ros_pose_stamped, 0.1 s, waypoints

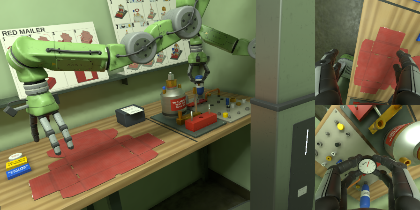R 381 50 174, 1 -1 -100, 49 87 0, 19, tips 20 -17 145, 18 18 145, -18 17 145, -18 -18 145. L 73 764 179, 0 0 -100, 92 40 0, 126, tips 18 74 147, 18 -74 147, -18 -74 147, -18 74 147. Base. Camera -633 701 458, 88 -35 -31, -41 -91 -12
right_pose: {position: {x: 0.3806, y: 0.0496, z: 0.1735}, orientation: {x: 0.253, y: 0.967, z: -0.002, w: 0.006}}
right_gripper: {position: 0.0193}
right_thumb: {thumb_x: 0.0202, thumb_y: -0.0174, thumb_z: 0.1448}
right_index: {index_x: 0.0184, index_y: 0.0179, index_z: 0.1449}
right_middle: {middle_x: -0.0184, middle_y: 0.0168, middle_z: 0.1447}
right_ring: {ring_x: -0.0184, ring_y: -0.0177, ring_z: 0.1448}
left_pose: {position: {x: 0.0731, y: 0.7636, z: 0.1793}, orientation: {x: -0.549, y: -0.836, z: 0.001, w: 0.000}}
left_gripper: {position: 0.1261}
left_thumb: {thumb_x: 0.0184, thumb_y: 0.0740, thumb_z: 0.1466}
left_index: {index_x: 0.0184, index_y: -0.0741, index_z: 0.1465}
left_middle: {middle_x: -0.0184, middle_y: -0.0741, middle_z: 0.1465}
left_ring: {ring_x: -0.0184, ring_y: 0.0741, ring_z: 0.1465}
base: {forward: 0.0000, left: 0.0000, turn_left: 0.000}

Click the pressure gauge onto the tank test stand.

right_pose: {position: {x: 0.3437, y: 0.1386, z: 0.1907}, orientation: {x: 0.244, y: 0.970, z: -0.002, w: 0.002}}
right_gripper: {position: 0.0053}
right_thumb: {thumb_x: 0.0181, thumb_y: 0.0092, thumb_z: 0.1310}
right_index: {index_x: 0.0194, index_y: -0.0201, index_z: 0.1229}
right_middle: {middle_x: -0.0174, middle_y: -0.0202, middle_z: 0.1237}
right_ring: {ring_x: -0.0174, ring_y: 0.0203, ring_z: 0.1227}
left_pose: {position: {x: 0.0730, y: 0.7637, z: 0.1792}, orientation: {x: -0.551, y: -0.835, z: 0.003, w: 0.000}}
base: {forward: 0.0006, left: 0.0002, turn_left: 0.000}
